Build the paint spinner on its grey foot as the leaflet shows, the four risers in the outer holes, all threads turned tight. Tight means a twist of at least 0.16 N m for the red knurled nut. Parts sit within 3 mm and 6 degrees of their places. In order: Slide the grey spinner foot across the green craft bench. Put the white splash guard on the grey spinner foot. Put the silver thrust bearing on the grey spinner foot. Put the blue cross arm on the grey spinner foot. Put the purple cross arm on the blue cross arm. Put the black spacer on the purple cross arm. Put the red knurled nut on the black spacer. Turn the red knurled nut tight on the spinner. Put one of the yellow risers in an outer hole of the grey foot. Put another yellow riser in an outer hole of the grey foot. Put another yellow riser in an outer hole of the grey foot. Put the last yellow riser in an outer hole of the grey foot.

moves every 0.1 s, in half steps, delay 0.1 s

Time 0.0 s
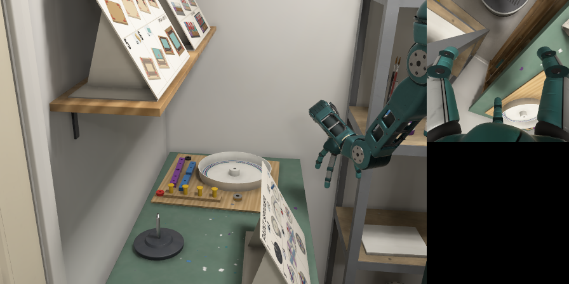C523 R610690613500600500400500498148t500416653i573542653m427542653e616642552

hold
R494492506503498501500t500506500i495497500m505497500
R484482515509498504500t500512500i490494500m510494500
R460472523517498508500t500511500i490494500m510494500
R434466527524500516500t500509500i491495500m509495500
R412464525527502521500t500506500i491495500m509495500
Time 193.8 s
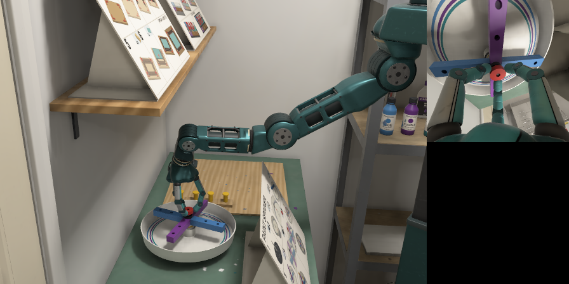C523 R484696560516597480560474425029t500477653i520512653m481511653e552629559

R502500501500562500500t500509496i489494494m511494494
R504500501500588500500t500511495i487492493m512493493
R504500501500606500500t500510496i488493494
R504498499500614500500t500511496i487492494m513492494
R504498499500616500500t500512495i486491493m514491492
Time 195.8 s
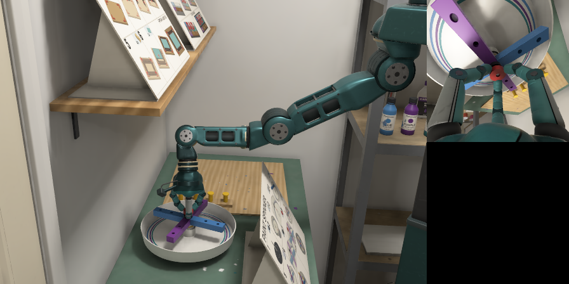C523 R485696560501597526500474597025t500478652i518511652m482510652e550626561

R497498501501618503500
R497498501502618501500
R497498501502612501500
R497498501501596503500
R499498502503572503500
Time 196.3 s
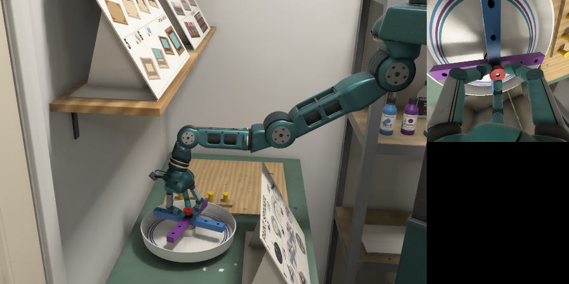C523 R485696560525596510587473540025t500478652i518511652m483510652e552630561

R500498500503540503500
hold
R498498499502502501500
hold
Rt500513495i484490492m515490491
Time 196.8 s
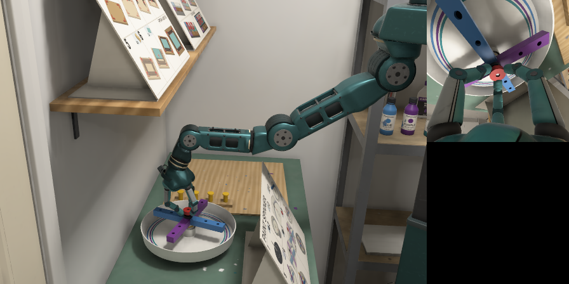C523 R485696560526597504595474517025t500478652i518511652m483510652e552630560

Rt500510496i488492494m512492494
R500498500502496501500t500503499i496497498m504497498
R500498500502492501500t500499500i501500500m499500500
R499498497502488501500t500499500i501501500m499501500
R499500497500482500500t500499500i501501500m499501500
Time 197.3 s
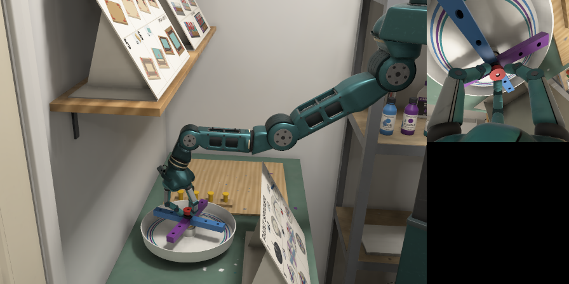C523 R485696560525597506594474521029t500476652i520512653m481511653e552630560

R501500498500462500500t500498500i501501500m498501500
R500500500500438500500t500497500i501501500
R503500499500412500500t500498499i501501499
R503498499500394500500m497501500
R503500499500384500500i501501500
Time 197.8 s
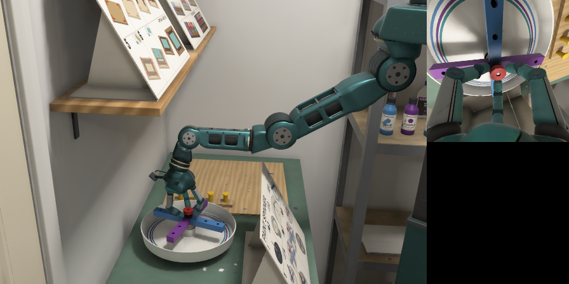C523 R485696559519597518571474566034t500473652i522513652m479512653e552630560

R503500499500382500500t500500501
R504500499498382499500
R504498501498384499500
R503498503500384500500
R503500503500384500500
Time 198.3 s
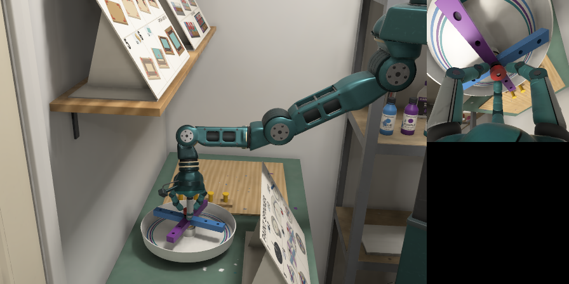C523 R485696559493597525477474594036t500473653i523513653m477513653e550626561

R504500501501384498500
R503498503501384498500
R503500503500382500500
R501500503500382500500
R501500503501384498500
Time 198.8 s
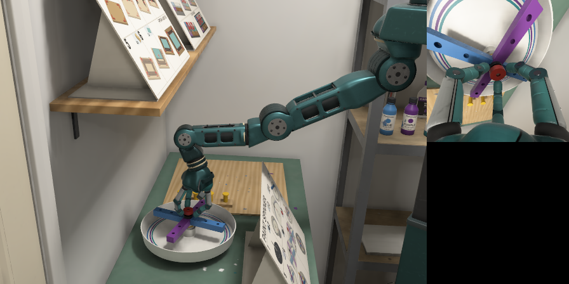C523 R485696560474596506407474524036t500473653i523513653m477513653e548623560

R499498502501384498500
R499500502500382500500
R499500502500382500500
R499500502502382501500
R497498501502382501500
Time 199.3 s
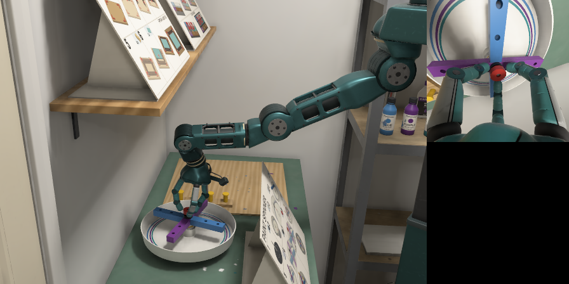C523 R485696560482597481434474430036t500473653i523513653m477513653e548623560

R498500499500384500500
R496500499500384500500
R496500499502384501500
R496500499502386501500
R498502499499404502500
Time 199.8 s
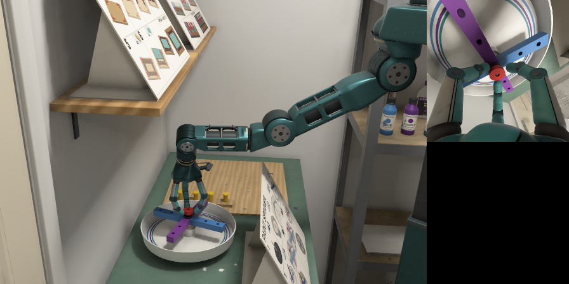C523 R485696560508597476530474408036t500473653i523513653m477513653e550627559

R497500501499428502500
R499500502500460500500
hold
R500500500
hold
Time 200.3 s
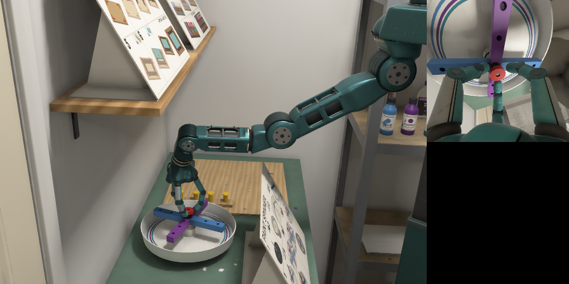C523 R485696560518597481566474430036t500473653i523513653m477513653e551629559

Rt500504500i497498500m503498500
R500500500499504502500t500506500i495497500m505497500
R501500498499506502500t500506500
R503502499500510500500t500501500i495497500m505497500
R502502501500518500500t500503499i498499499m502499499
R502500501498538499500t500510496i490494495m511494495
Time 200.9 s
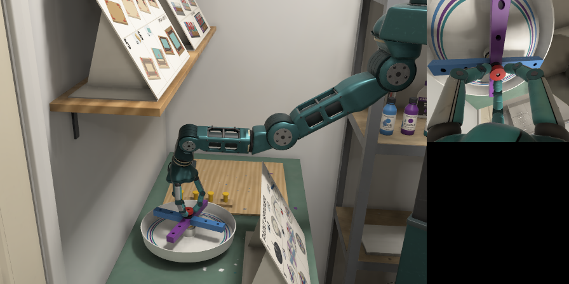C523 R484696560516597481563475427028t500477653i519511653m480511653e552630559

R504502501498562499500t500517492i481489489m519489489
R504500501501586498500t500522489i476486485m525486484
R506500500501604498500m524486485
R507500498500614500500t500520490
R507498498500616500500
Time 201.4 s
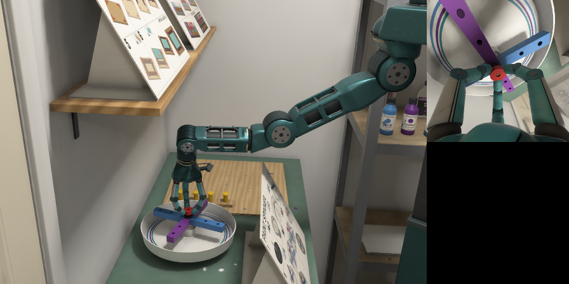C523 R485696560502597474508474404025t500479652i518510652m482510652e551628559

R505498497498616499500
R506498495498616499500
R506498495498614499500
R504498495498614499500
R502498494498616499500
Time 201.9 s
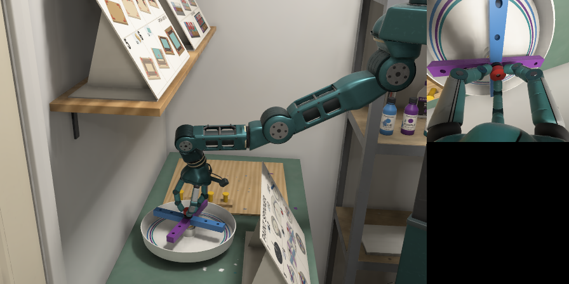C523 R485696560478596486420474446025t500479652i518510652m482511652e549624559

R502498494498616499500
R500498494498614499500
R500498494498614499500
R497498495499616502500
R497498495499616502500
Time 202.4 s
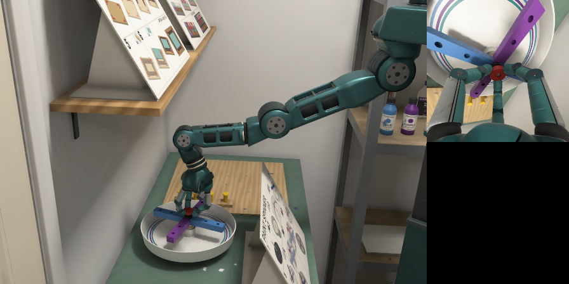C523 R485696560478597512413474542025t500479652i518510652m482511652e547621560

R497498495499616502500
R497498497499616502500
R494498498499616502500
R496498501499616502500
R496498501501618504500
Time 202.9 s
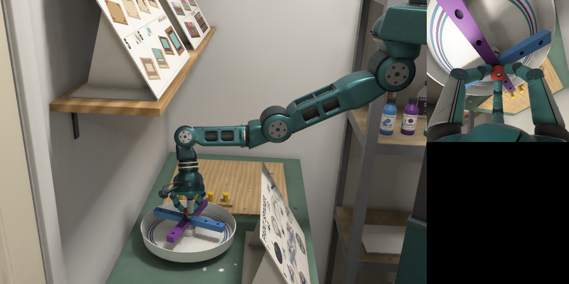C523 R485697559500597526493474596024t500480652i518511652m483510652e549625561

R494498505503620503500t500517492
R498500506501620503500
R498498506501616503500i474485484m524486485
R498498508503598503500m520489487
R497500510503574503500m519490489
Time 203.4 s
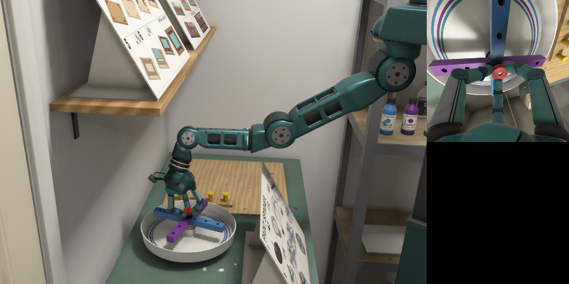C523 R485696558524596511584474548024t500481651i522513653m485508651e552629560

R499500510503544503500m518491489
Ri470482483m515493491
R497500516504506501500i470482482m514495492
R497500516504504501500t501515493i470481482m514496493
Rt501515493i470481482m514496493
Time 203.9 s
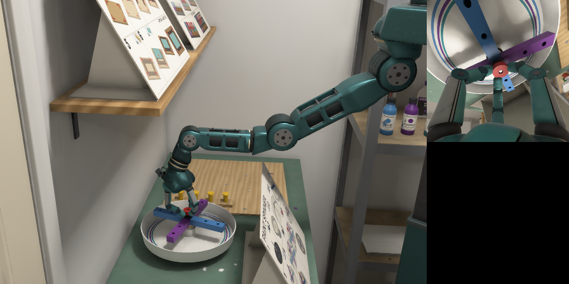C523 R485696557526597504593474525023t500482651i524514654m489507650e552630560

Rt501512495i476485488m511497495
R497500516t500504498i492495497m504499498
Rt500499500i501500500m500500499
R497500516t500499500m499500500
Rt500498500i501501500m499501500
Rt500499500i502501500m499501500
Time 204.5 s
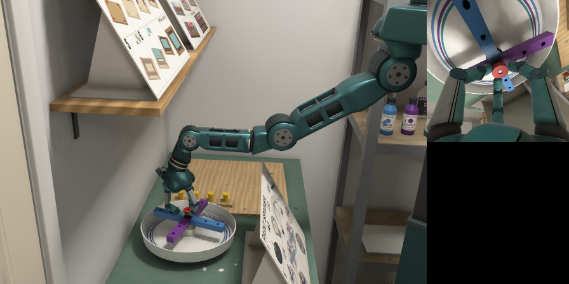C523 R485696558525597505594474524028t500479652i525514654m486508651e552630560

Rt500498499i503502500m499501499
Rt500498499i501501499
hold
Ri499499500
Rm502499498
Rt500501500m503498498
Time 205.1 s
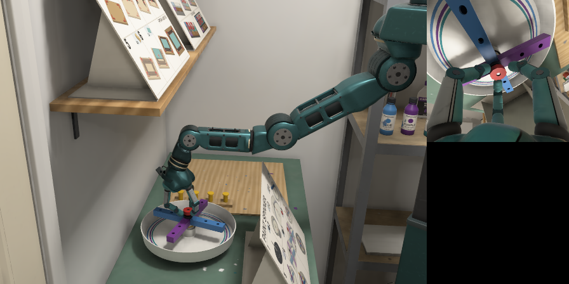C523 R485696559525597505594474523034t500476651i527515654m482511651e552630560

hold
Rm504498498
Rm505497498
R499496502t500497501i502501500m500500499
R501484504t500494501i502501499m495503500
R503468509t500494501m492504501
R513456525499496502500t500495501i500500499m492505502
R526452544498492506500m495503502
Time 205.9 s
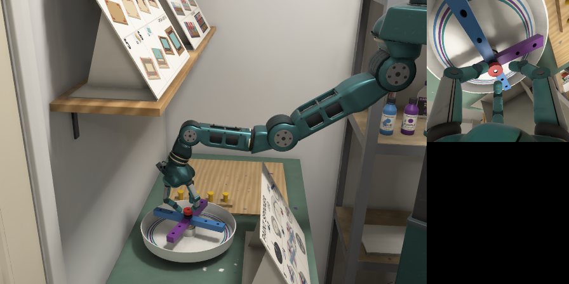C523 R485692561524597506594475524042t500471652i528516653m477513651e553631561

R538466566496490507500
R547486584495488509500
R551506593495488509500
R549518593495488509500
R548526588495486509500
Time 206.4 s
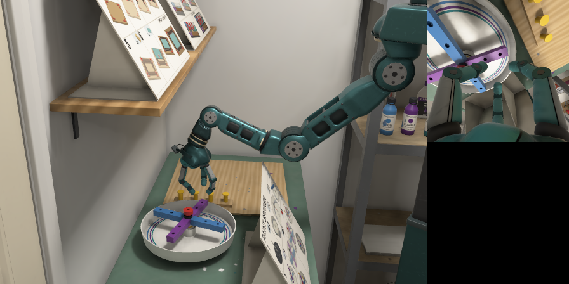C523 R496687580515599504593484534046t500469653i527516653m473516652e564644570

R549532586497486510500
R547538586497488510500
R547540586497488510500
R546542583495488509500
R541544578495490509500
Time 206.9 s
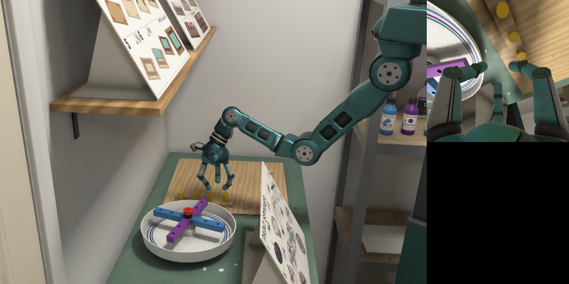C523 R508696603505600502589494545046t500469653i527516653m473516652e577652581

R532540564498492508500
R525532548498494506500
R515520526499496504500
R505510510
hold
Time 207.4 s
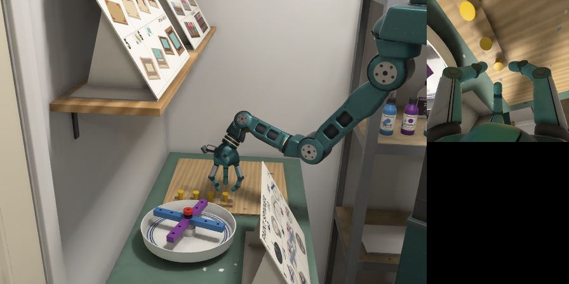C523 R515704616500600500586500551046t500469653i527516653m473516652e584654587

R500500500
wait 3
R501512498t500505500i495497500m504498500
R503526499501500498500
R503536499t500505500i495497500m504498500
R500538500t500505500i495497500m504498500
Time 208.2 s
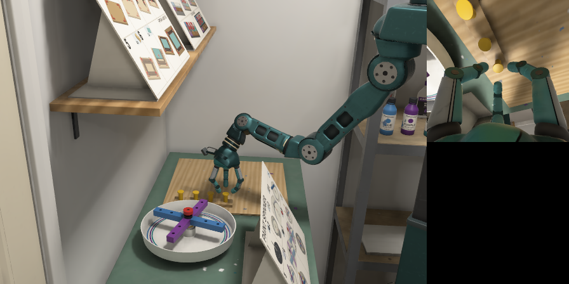C523 R515707616500600500586500550039t500473653i524514653m475514652e585654587

R500534500t500505500i495497500m504498500
R500524500t500505500i495497500m504498500
R500512500t500505500i495497500m504498500
Rt500505500i495497500m504498500
Rt500505500i495497500m504498500
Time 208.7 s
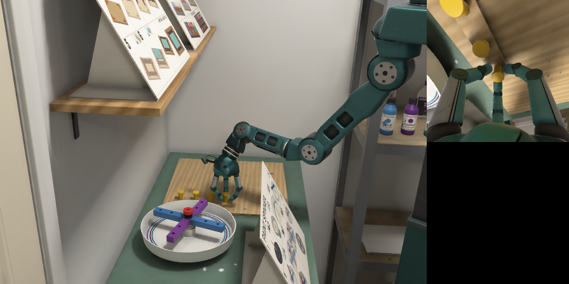C523 R515715616501600500586499550025t500480653i518510653m481511652e585654587

Rt500505500i495497500m504498500
Rt500505500i495497500m504498500
Rt500501500i499499499m504498500
Rm504497500
Rm505497500
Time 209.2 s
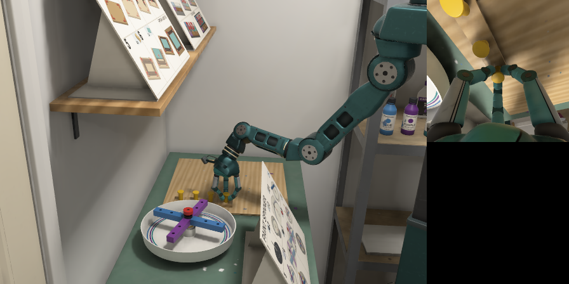C523 R515715616500600500586499550014t500485653i513508653m486508653e585654587

Rt500504498i495497498m502499498
Rt500508497i491495496m505497496
R500498500t500509496i490494495m506496495
R500482500
R499464497500498500500t500507497m507496497
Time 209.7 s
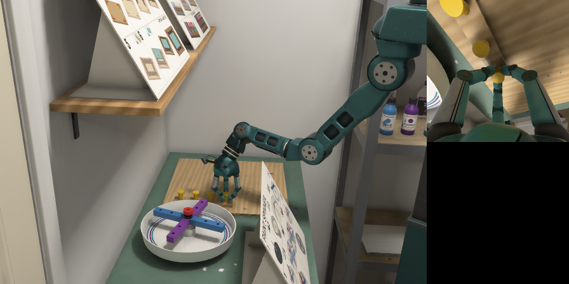C523 R515715616500600500586499550011t500486653i512507653m488507652e585654587

R493442487500494500500
R485426474500490500500
R470424455500484500500
R458432439500478500500t500508496i490493494m508495495
R452442426500472500500t500509496i489493494m509495495
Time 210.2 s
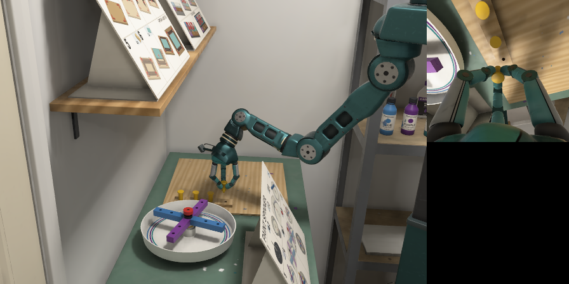C523 R512699610500600501582500557011t500486653i512507653m488507652e582653586

R452452418499470497500
R456462411499466497500t500507497i491494496m507496497
R466468406500464500500i492494496
R482474402499464502500i492494496
R495480400500464500500i491494496
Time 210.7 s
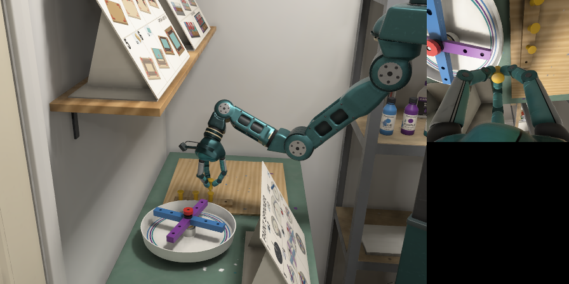C523 R500687588501600501563499578011t500486653i512507653m488507652e571647580

R512488399498464499500
R523492398498466499500
R534502404500468500500
R537508409500468500500t500508496i490493494m508496495
R531518428498474499500i490493494m509495495
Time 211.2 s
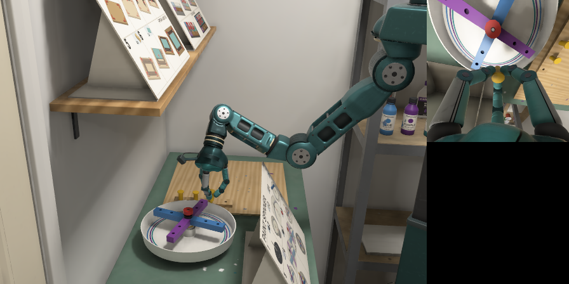C523 R503684562500600501535499594011t500486653i512507653m488507652e571650568

R520522450498482499500i490493494
R510518474i490493494
R503512490i490493494
hold
hold
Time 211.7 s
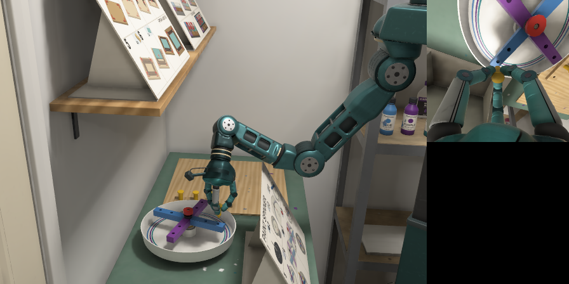C523 R508689550500600501522499598011t500486652i512507653m488507652e574653563

R499498502500498500500
hold
R500500500
hold
Ri490493494m508495496
Ri490493494
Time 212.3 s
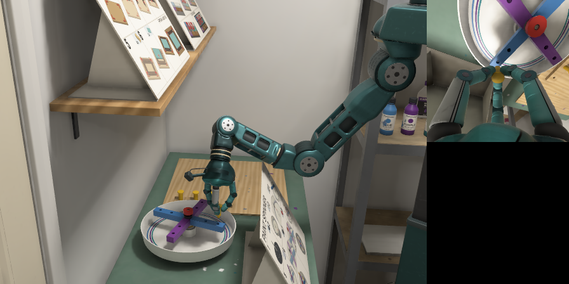C523 R508689550500600501521499598011t500486652i512507653m488507652e574653563

R500502500i490493494
R500512500502500501500i490493494
R498522499504500501500i490493494
R498524499i490493494
R498522499502500501500i490493494
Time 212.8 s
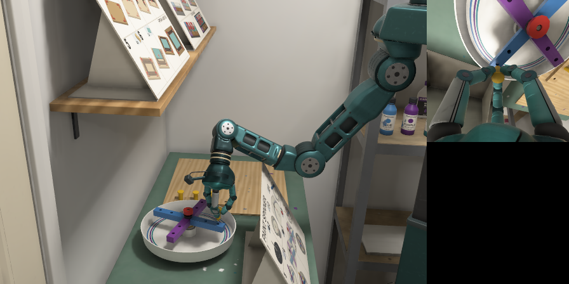C523 R508692550500600502521498598011t500486652i512507653m488507652e575653563

R500518500i490493494
R500514500i490493494
R500512500i490492494
R500508500i490492494
R500504500i490492494
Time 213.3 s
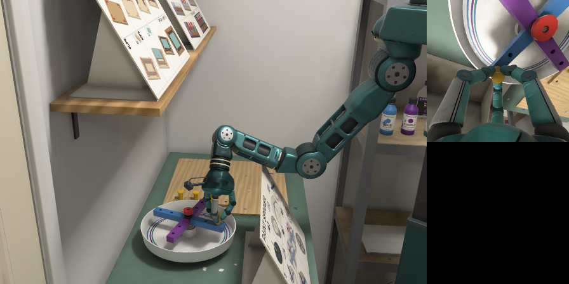C523 R508696550499600503521497598011t500486652i512507653m488507652e575654562

Ri490492494
Ri490492494
Ri490492494
Ri490492494
Ri490492494
Rt500506498i493494496m506496497
Rt500502499i497498499m502499499
Rt500499500i501500500m499500500
Rt500499500i501501500m499501500
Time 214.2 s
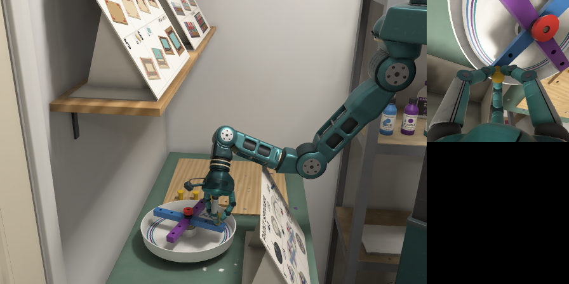C523 R508696550499600503521497598012t500486653i512507653m488507652e576654562

Rt500498500i502501500m498501500
Rt500498500m498501500
Rt500495499i505503499m495503500
Rt500493499i507504499m494503500
Ri506503499
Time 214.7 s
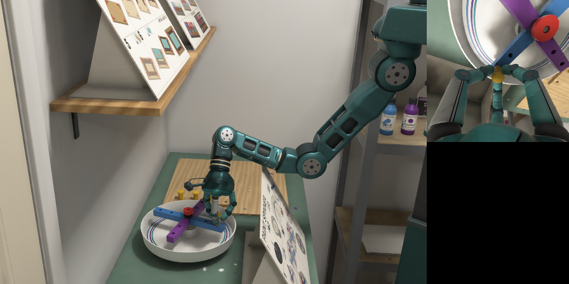C523 R508696550499600503521497598018t500482653i515509653m485509652e576654562

Rt500497500
hold
hold
R501482504500502500500t500497500i503502500m497502500
R496462511500504500500t500492500i507504500m493504500
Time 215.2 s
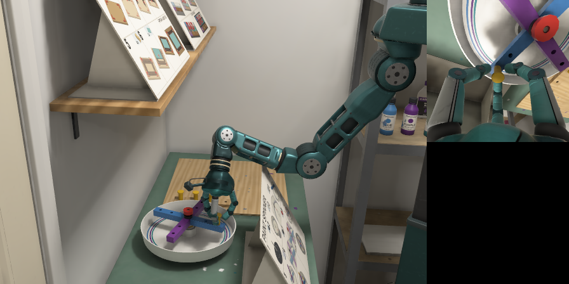C523 R508696550499600503521497598030t500477652i520512652m480512652e576654562

R479446533500514500500
R461446557500522500500
R448462580498530499500
R444482594498534499500
R447500603498538499500
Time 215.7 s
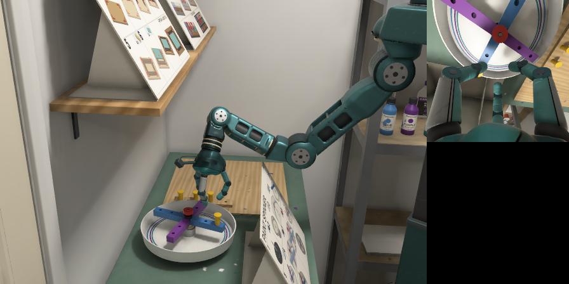C523 R499685564500600502538498592045t500469652i527516652m473516652e569648568

R459512605499538502500
R479522609499540502500
R496530610499540502500
R513536609499538502500
R524540604499536502500
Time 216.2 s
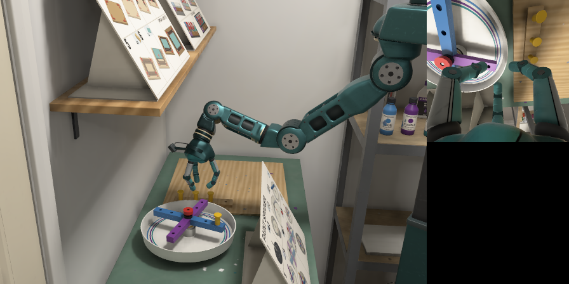C523 R493690592501600500568499573046t500469652i527516652m473516652e565642581

R534546599500534500500
R535548590500530500500
R529550570502524501500
R519544548502516501500
R509530526502508501500
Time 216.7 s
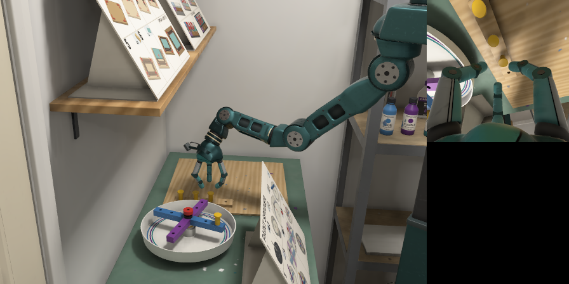C523 R501702615501600500585500552046t500469652i527516652m473516652e572644590

R501514509
hold
R500500500500500500500
R500500500
hold
hold
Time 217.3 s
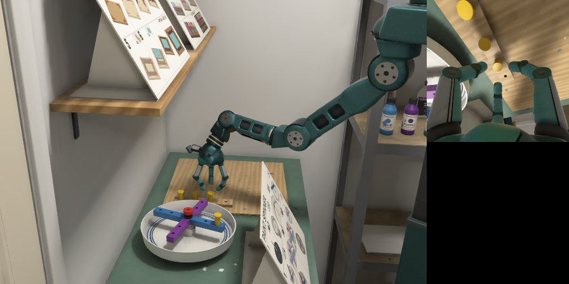C523 R501705617500600500587500550046t500469652i527516652m473516652e573644591

R501510498t500504500i496498500m504498500
R501524496
R501536496t500504500i496498500m504498500
R501540498t500504500i496498500m504498500
R500532500499500502500t500504500i496498500m504498500
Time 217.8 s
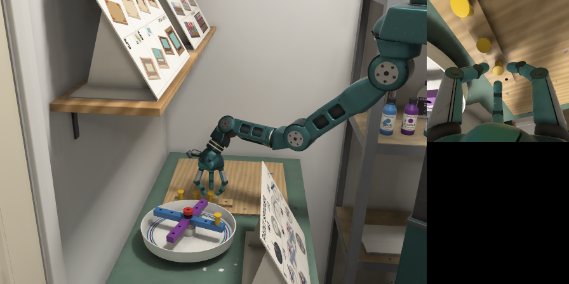C523 R502711616501600500587500550037t500473652i524514652m477513652e573644591

R500522500t500504500i496498500m504498500
R500512500t500504500i496498500m504498500
Rt500504500i496498500m504498500
Rt500504500i496498500m504498500
Rt500504500i496498500m504498500
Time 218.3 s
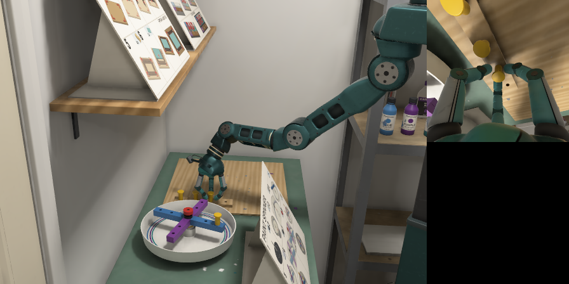C523 R501715616500600500587500550025t500479652i518510652m482510652e572644592

Rt500504500i496498500m504498500
Rt500504500i496498500m504498500
Rt500504500i496498500m504497500
Rt500504500i496498500m504497500
Rt500499500i499500500m505497500
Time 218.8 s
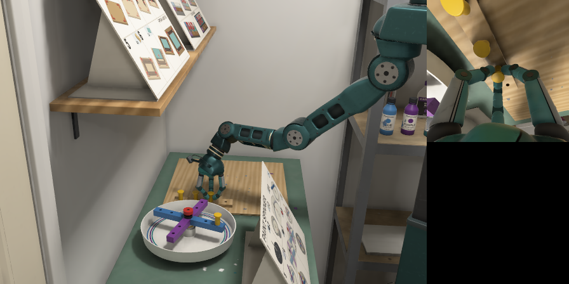C523 R501715616500600500587500550013t500485653i514508653m487507653e572644592

Rt500502499i496498498m504498498
R500498500t500506497i492495495m507496495
R500486500t500509496i490494494m509495494
R500470500500498500500t500506498i492495496m507496496
R499450489500492500500t500505497
R495434475500482500500i492495496m507496496
